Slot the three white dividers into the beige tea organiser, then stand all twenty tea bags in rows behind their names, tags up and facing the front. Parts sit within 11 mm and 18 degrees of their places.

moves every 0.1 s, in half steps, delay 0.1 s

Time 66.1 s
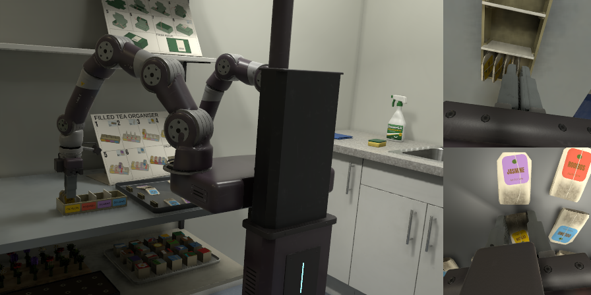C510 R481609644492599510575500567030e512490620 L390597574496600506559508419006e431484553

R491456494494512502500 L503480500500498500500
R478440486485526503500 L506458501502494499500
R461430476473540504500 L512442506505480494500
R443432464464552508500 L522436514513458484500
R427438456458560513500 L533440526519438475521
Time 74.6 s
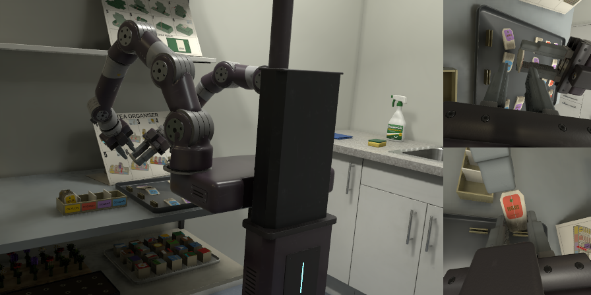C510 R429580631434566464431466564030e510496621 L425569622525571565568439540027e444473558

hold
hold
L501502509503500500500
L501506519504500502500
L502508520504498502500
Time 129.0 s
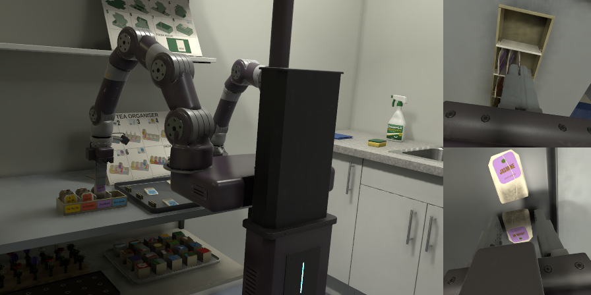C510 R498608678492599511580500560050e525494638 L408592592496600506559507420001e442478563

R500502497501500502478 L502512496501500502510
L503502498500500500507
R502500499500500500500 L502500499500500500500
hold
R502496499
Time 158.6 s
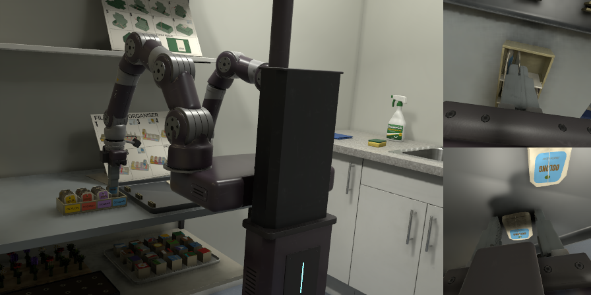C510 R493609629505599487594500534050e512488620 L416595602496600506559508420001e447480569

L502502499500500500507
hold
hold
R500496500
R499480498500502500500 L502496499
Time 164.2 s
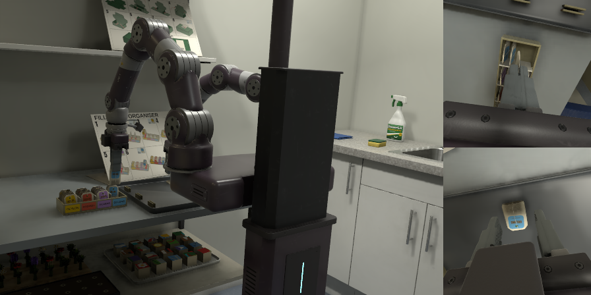C510 R461598673492599511580500560050e508499630 L419580600496600507559507419001e453470563

R499510498 L500510497500500503500
R496522498 L500526497
R493538500502500499500 L500544497
R491548501 L500556497
R496542501 L500558497
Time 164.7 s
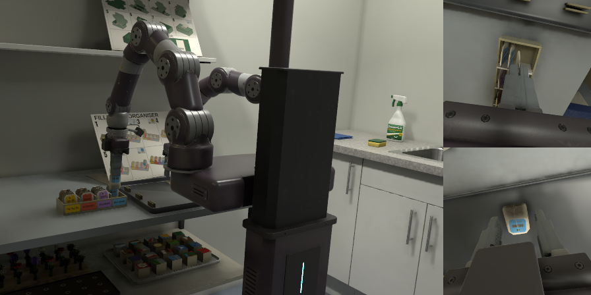C510 R460603673492599511580500560050e506502631 L419585600495600506559508419001e451473565

R498528501 L503548498
L503528498501500502500
R502502499500502500477 L502512499501500502510
L502504499501500502507
hold
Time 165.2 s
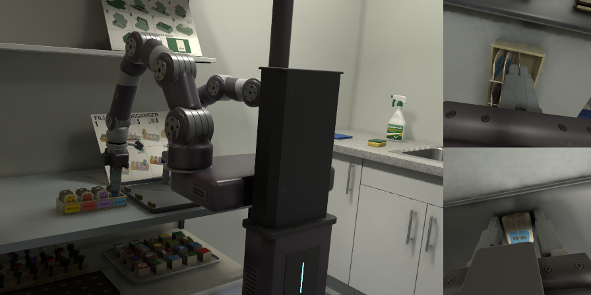C510 R459610673492599512581499559039e504508632 L419596599495600506559508419003e447480569

L503498500500500500500
R502496499
R500480497500500503500 L502496499
R498460494498504504500 L502488499
R489442484487518509500 L502462499502496499500
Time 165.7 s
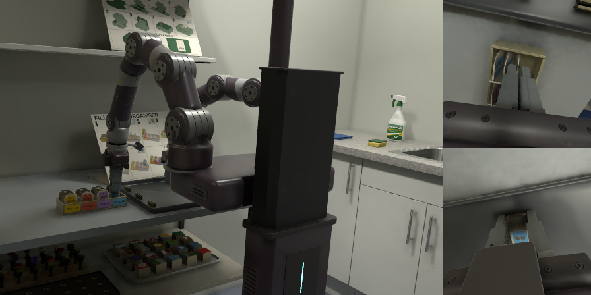C510 R459608673492599511581500559030e505507632 L419596600495600506559508420006e447480569

R477432470474534516500 L501438502504488495521
R465430456462544522500 L503430508509464484500
R452432446457550525500 L501436516513440474500
R439434438455552529500 L498442526518424466500
R430434432453552530500 L494444533522420462500
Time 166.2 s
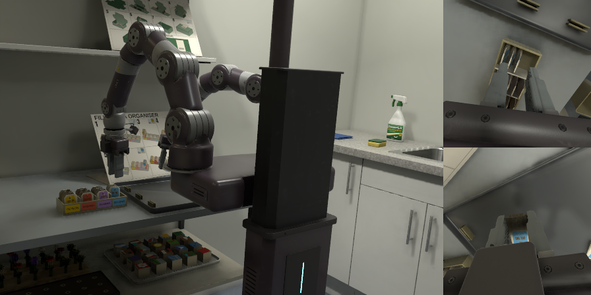C510 R451592664478597493593523529030e508498631 L419583601503599512577505436027e450473563

R426434430450550530500 L493444539527418462500
R427440427449548531500 L492444545529418461500
R426448430449548531500 L491446550532420458500
R429458437447548529500 L490450556533422457500
R434472448451542527500 L491460560534428454500
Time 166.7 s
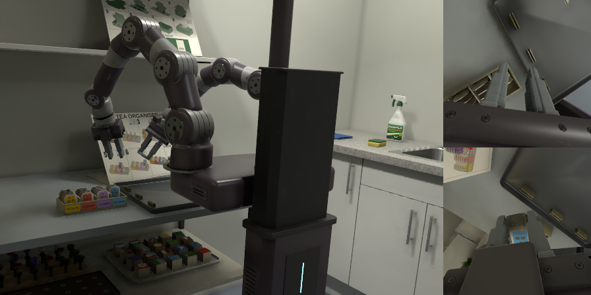C510 R431577647446580473583548472030e508493627 L417569612518589542598480501027e447470557

R442482460458534524500 L493472563535434456500
R462494473473522514500 L498490560528456466500
R481498487487508506500 L502504552517476479500
R494498495495502503500 L506506533509490489500
hold
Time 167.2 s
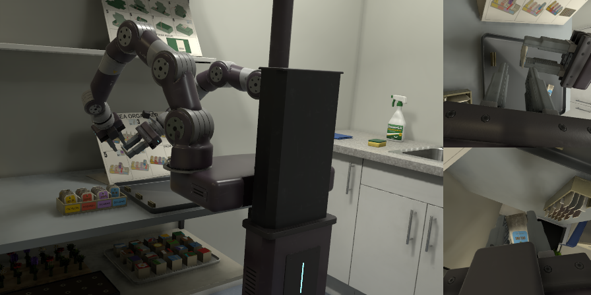C510 R418574638427561469565546439030e506496624 L416564627519570569576445535027e444474558

R503498498 L503498500503500500500
R503498498501500502500
hold
hold
L504500509500500503500
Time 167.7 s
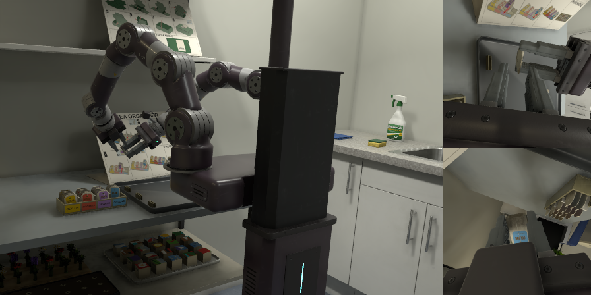C510 R418574638426560469564546439029e506496624 L416564628519568571575443534027e443475559

L504502519
L503504522501498504500
L504506519501498504472
L505504511
hold
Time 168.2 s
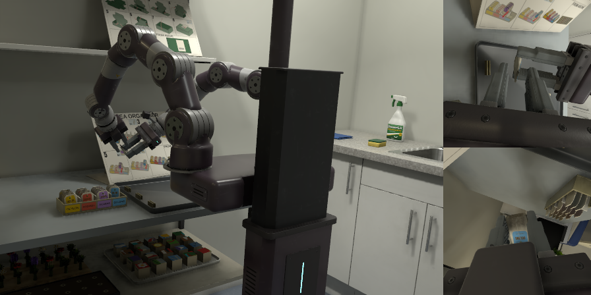C510 R418574638426560469564546439030e506496624 L416566633517569571576445535016e444476561

hold
R502496496500500500519
hold
hold
R502498499
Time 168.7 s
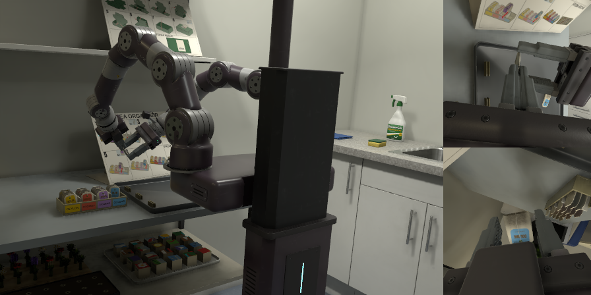C510 R418574638426560469564546439051e506496624 L416566633517569571576445535001e444476562

R504496499 L502496496
R518490505502498499500 L501490487498504504500
R538484512507496495500 L500484473494510509500
R571486521520486483500 L505482458485526520500
R604496527535474470500 L508486445476546532500
R631510533543464460500 L512498440470562541500
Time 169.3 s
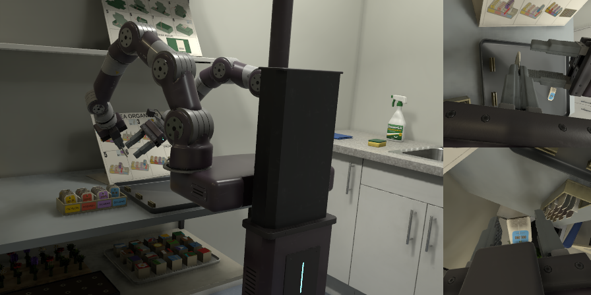C510 R426572640431566470569547444051e510491624 L416564628517573566583453530001e445473559

R643526534543460457500 L514508436468572545500
R648536533542460459500 L516514435468578545500
R648542533536460460500 L515518434468580542500
R647546532532460463500 L514524436470582541500
R644552531531460464500 L512530440471582539500
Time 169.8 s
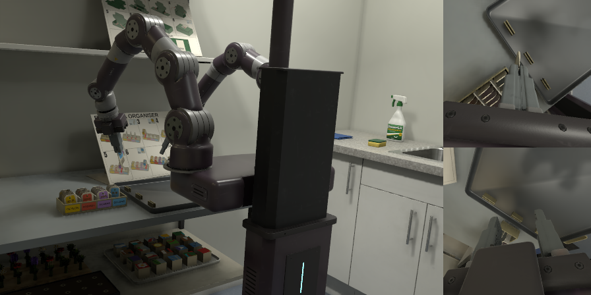C510 R461579648467592481594531487051e519480623 L419566612516593533597491478001e450468558

R637562529529458465500 L511536446473580538500
R623568526527456469500 L509542450478574535500
R591564519520462476500 L510546461483554524500
R560552512513474484500 L507542475490532514500
R529530507509486491500 L505528487495514506500
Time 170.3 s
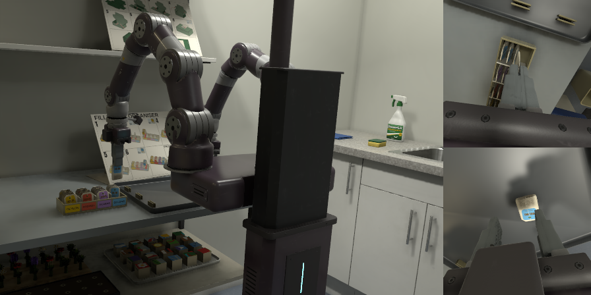C510 R493594654496600496596505527051e523480626 L421576599498600509564508424001e455468560

L503510493
R503500498
hold
R502500499 L502500499
R499508498 L500510500
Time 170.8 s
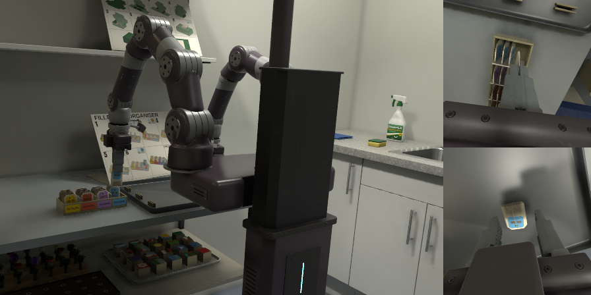C510 R497598655500600500595500533051e523482627 L421580597496600506559508420001e454469561

R497522495502502499500 L499524498501502502500
R495538493 L500542497
R497548492 L500556497
R498542494 L500558497
R500530497 L502548499
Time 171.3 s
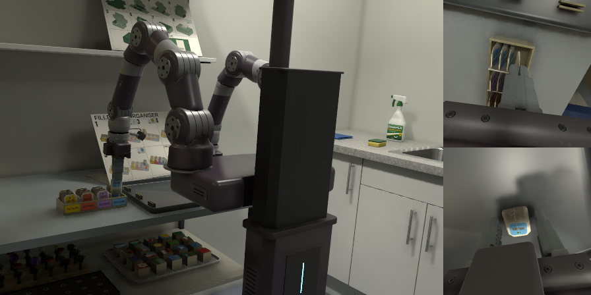C510 R496606654501600500595499532051e519488629 L421588597495600507558508419001e451474565

R502514499 L503530498
R502502499500500500477 L503512498500500500510
L502502499500500500507
hold
hold
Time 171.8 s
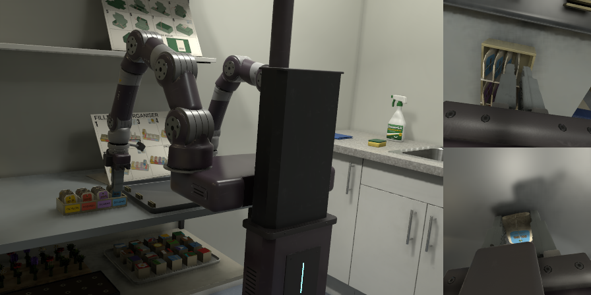C510 R496610654501600500595499532037e518491630 L421596597495600506558508419006e448479568

R502496499
R500480497500502500500 L502496499
R497460495498506501500 L502488499
R480440489490518507500 L503462498502496499500
R463428479479532512500 L506436501501486494523
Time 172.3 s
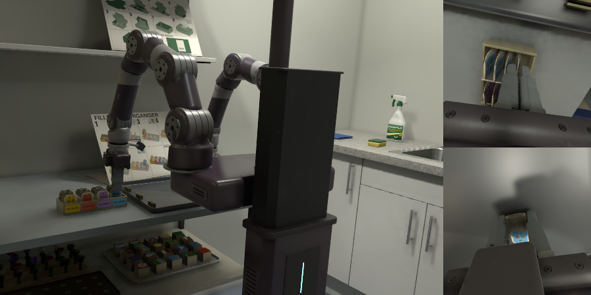C510 R495606653500600500595500530030e519488628 L421595597495600507558508419006e448478567

R444426469473542517500 L511430509506462484500
R428430463468546520500 L519438516509440471500
R418436460466546524500 L524444524514424464500
R411440460467546526500 L530446533516418460500
R408444459465546527500 L535448539519418457500
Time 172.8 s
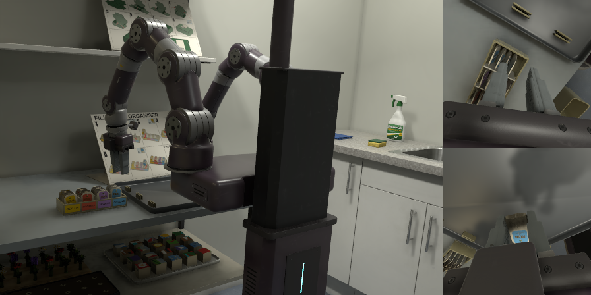C510 R482590647485597483599515497030e522480625 L424581599506599512581502442029e452470561

R407448458465546530500 L537446545521418456500
R410456458464546532500 L540450550523420452500
R415466462462546534500 L539454553523422450500
R425478470465542530500 L538464559522426448500
R437488476470536526500 L538476561520434449500
